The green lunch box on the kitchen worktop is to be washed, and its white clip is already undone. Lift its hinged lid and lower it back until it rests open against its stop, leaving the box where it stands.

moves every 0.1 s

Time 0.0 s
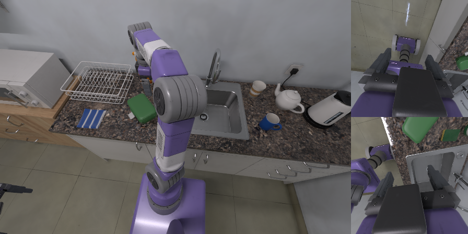C558 R467617368500600500511500599094e497556299 L382617246500600500511500599094e438562196

R500500500500500500462
R495504500503501500500
R487511500507503500500
R478519500512505501500
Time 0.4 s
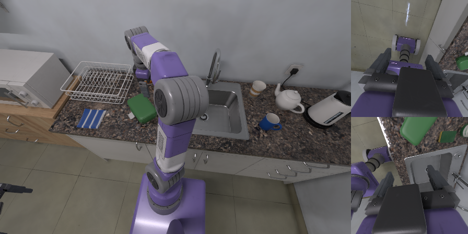C558 R464619368500600505513495599094e498555298 L382617246500600500511500599094e438562196

R472526501516507501500
R469529501518508501500
R469530501518508501500
R469530501518508501500
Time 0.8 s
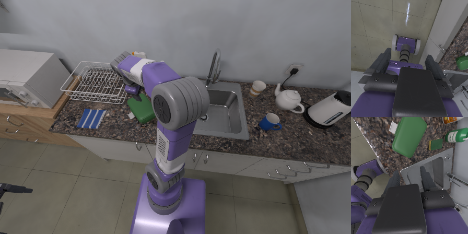C558 R450632368501595532526469591056e498555296 L382617246500600500511500599094e438562196

R471530502518509501500
R472531502519509501500
R473532501518508501500
R474533501518508501500
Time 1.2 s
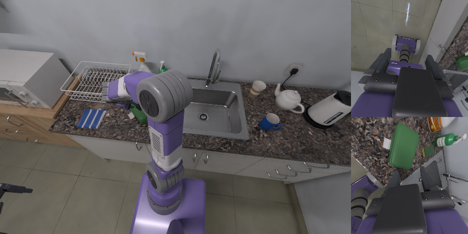C558 R439646369506583555536447576056e490555301 L382617246500600500511500599094e438562196

R475533502518508501500
R476533503519508501500
R477533503519508502500
R480532502518508502500
